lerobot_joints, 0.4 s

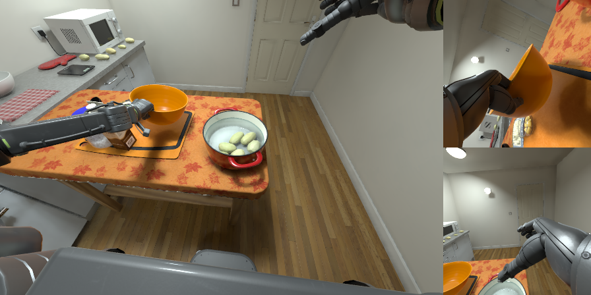R joints 130 60 -81 132 -112 69 -64, 445 -106 503, 50 65 -57, 86 -36 35, 81, tips 13 -10 103, 18 89 104, 3 90 105, -11 90 102, -24 88 86. L joints 102 72 -116 112 21 -43 55, 589 362 159, 44 34 -83, -89 29 -35, 0, tips 13 -37 102, 16 -46 105, 1 -46 103, -11 -48 102, -23 -52 91. Torso joints 786. Camera 130 9 551, 63 7 -77, 11 -99 0
{"right_j1.pos": 129.5, "right_j2.pos": 60.0, "right_j3.pos": -81.4, "right_j4.pos": 132.3, "right_j5.pos": -112.5, "right_j6.pos": 68.6, "right_j7.pos": -64.1, "right_grip.pos": 100, "right_thumb_x.pos": 12.5, "right_thumb_y.pos": -10.3, "right_thumb_z.pos": 103.3, "right_index_x.pos": 17.8, "right_index_y.pos": 89.0, "right_index_z.pos": 104.3, "right_middle_x.pos": 3.3, "right_middle_y.pos": 89.6, "right_middle_z.pos": 105.3, "right_ring_x.pos": -10.6, "right_ring_y.pos": 89.9, "right_ring_z.pos": 102.2, "right_little_x.pos": -23.6, "right_little_y.pos": 87.8, "right_little_z.pos": 85.8, "left_j1.pos": 101.8, "left_j2.pos": 72.5, "left_j3.pos": -116.2, "left_j4.pos": 111.7, "left_j5.pos": 21.3, "left_j6.pos": -43.2, "left_j7.pos": 54.6, "left_grip.pos": 0, "left_thumb_x.pos": 13.1, "left_thumb_y.pos": -37.3, "left_thumb_z.pos": 101.8, "left_index_x.pos": 16.5, "left_index_y.pos": -46.3, "left_index_z.pos": 104.8, "left_middle_x.pos": 1.2, "left_middle_y.pos": -46.0, "left_middle_z.pos": 102.5, "left_ring_x.pos": -10.9, "left_ring_y.pos": -47.8, "left_ring_z.pos": 102.0, "left_little_x.pos": -22.7, "left_little_y.pos": -52.4, "left_little_z.pos": 91.2, "t1.pos": 785.5}

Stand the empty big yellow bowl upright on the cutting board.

{"right_j1.pos": 129.6, "right_j2.pos": 60.1, "right_j3.pos": -81.4, "right_j4.pos": 132.4, "right_j5.pos": -112.4, "right_j6.pos": 68.7, "right_j7.pos": -64.1, "right_grip.pos": 100, "right_thumb_x.pos": 12.5, "right_thumb_y.pos": -10.3, "right_thumb_z.pos": 103.3, "right_index_x.pos": 17.8, "right_index_y.pos": 89.0, "right_index_z.pos": 104.3, "right_middle_x.pos": 3.3, "right_middle_y.pos": 89.6, "right_middle_z.pos": 105.3, "right_ring_x.pos": -10.6, "right_ring_y.pos": 89.9, "right_ring_z.pos": 102.2, "right_little_x.pos": -23.6, "right_little_y.pos": 87.8, "right_little_z.pos": 85.8, "left_j1.pos": 89.8, "left_j2.pos": 71.0, "left_j3.pos": -113.2, "left_j4.pos": 106.2, "left_j5.pos": 7.8, "left_j6.pos": -37.0, "left_j7.pos": 76.2, "left_grip.pos": 0, "left_thumb_x.pos": 18.6, "left_thumb_y.pos": -71.3, "left_thumb_z.pos": 76.2, "left_index_x.pos": 16.2, "left_index_y.pos": -27.1, "left_index_z.pos": 95.7, "left_middle_x.pos": 4.2, "left_middle_y.pos": -37.0, "left_middle_z.pos": 97.5, "left_ring_x.pos": -10.3, "left_ring_y.pos": -44.2, "left_ring_z.pos": 100.4, "left_little_x.pos": -22.1, "left_little_y.pos": -50.6, "left_little_z.pos": 90.6, "t1.pos": 785.5}
